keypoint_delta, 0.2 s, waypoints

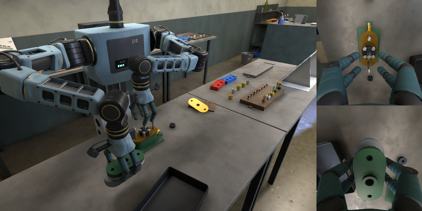R -117 456 422, -1 100 0, -68 -1 73, 51, tips 19 -33 130, 19 34 131, -19 34 131, -19 -33 131. L -66 421 647, 0 100 0, 68 -1 -73, 39, tips 19 28 131, 19 -27 131, -19 -27 131, -19 27 131. Base. Camera 554, -1 49 87, 100 2 0

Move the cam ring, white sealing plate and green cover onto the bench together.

R499538501491499509511500488t500521495i500467490m500466490r500533489 L500500501504500496498500502t500500500i500500500m500500500r500499500 B500500500
